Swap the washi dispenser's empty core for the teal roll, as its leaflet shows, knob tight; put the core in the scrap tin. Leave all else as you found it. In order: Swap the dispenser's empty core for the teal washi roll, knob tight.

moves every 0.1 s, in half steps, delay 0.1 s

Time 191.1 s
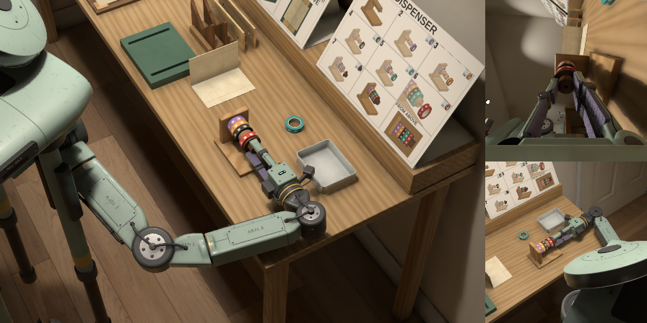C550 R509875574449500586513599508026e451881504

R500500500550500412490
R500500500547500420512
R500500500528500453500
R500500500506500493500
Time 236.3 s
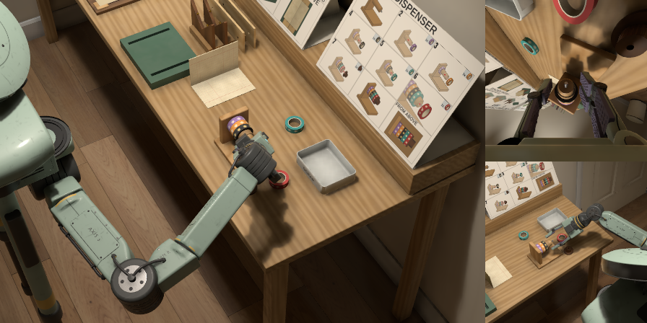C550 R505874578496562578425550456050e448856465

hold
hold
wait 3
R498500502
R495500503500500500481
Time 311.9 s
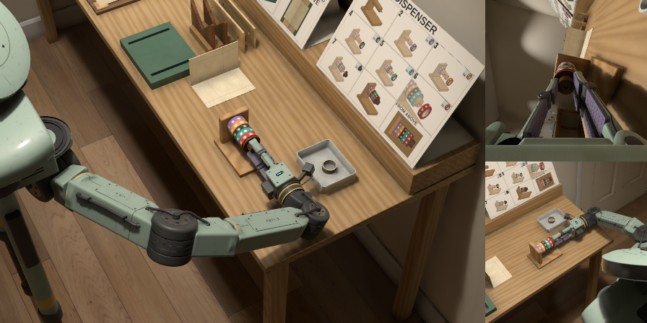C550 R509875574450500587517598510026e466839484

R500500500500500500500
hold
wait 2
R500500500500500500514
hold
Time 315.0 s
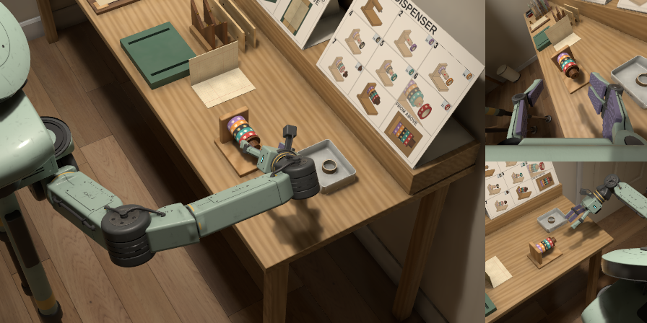C550 R512851554471555579593537509080e447818471

hold
R500500500500500500500
hold
hold
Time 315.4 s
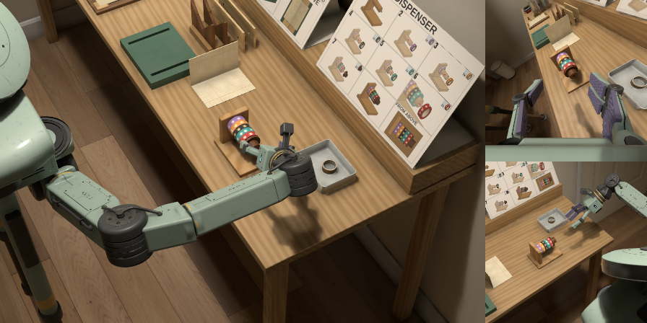C550 R512850554472556578594533510080e446818470

hold
hold
hold
hold
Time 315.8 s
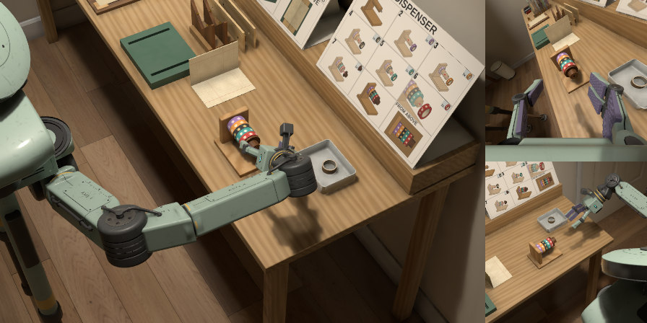C550 R512850554472556578594533509080e446818470

hold
hold
hold
hold
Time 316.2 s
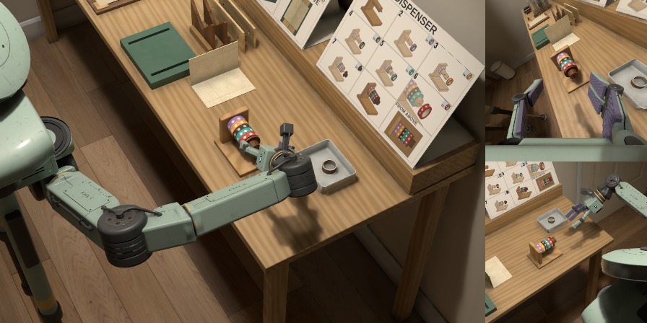C550 R512850554472556578594533509080e446818470

done
